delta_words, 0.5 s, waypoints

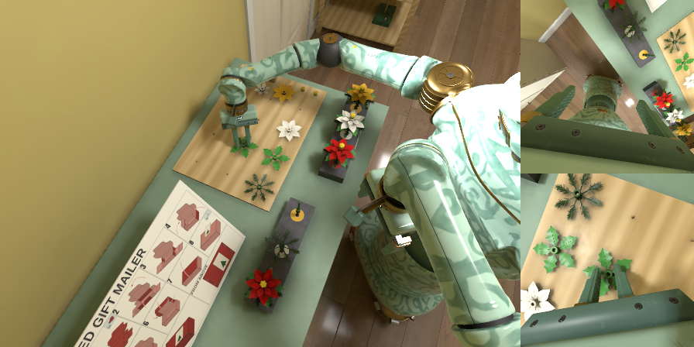R -92 917 583, 6 93 -37, -98 0 -17, 25. L 203 624 210, 0 100 0, -24 0 97, 110. Base. Camera 1696, -3 89 45, 100 4 0

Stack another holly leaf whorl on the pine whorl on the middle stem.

R down 10 tipaway 0 close 4 L right 0 B500500500
